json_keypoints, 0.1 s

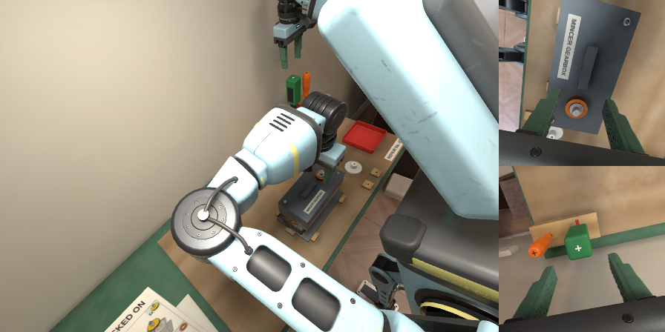R 655 -294 307, 0 0 -100, 0 100 0, 64. L 381 -15 184, 0 0 -100, 100 0 0, 53. Base. Camera 210 320 706, 51 -37 -78, -74 -65 -17
{"right": {"points": [655.2, -293.7, 427.4, 655.1, -336.1, 307.4, 655.2, -251.9, 307.3]}, "left": {"points": [380.9, -15.6, 304.5, 417.8, -15.2, 184.5, 344.6, -15.1, 184.4]}, "base": [0.0, 0.0, 0.000]}

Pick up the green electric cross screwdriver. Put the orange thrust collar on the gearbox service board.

{"right": {"points": [655.1, -293.7, 427.6, 654.9, -336.0, 307.7, 655.1, -251.7, 307.6]}, "left": {"points": [379.8, -42.4, 302.7, 417.0, -42.6, 182.9, 343.8, -42.5, 182.6]}, "base": [-0.1, -0.1, 0.000]}
